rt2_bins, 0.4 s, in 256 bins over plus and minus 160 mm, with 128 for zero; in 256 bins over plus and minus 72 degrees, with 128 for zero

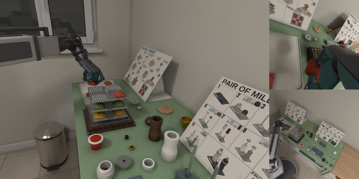R 459 434 121, -9 0 -100, 94 -33 -9, 18, tips 16 21 106, 17 75 105, 7 32 70, -8 29 65, -17 31 57. Base. Camera 633 -399 452, 6 92 -40, 100 -4 4

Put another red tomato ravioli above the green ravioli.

0 137 101 151 127 126 82 248 128 128 128 128 128 128 128 128 128 128 128 128 128 128 128 128 128 128
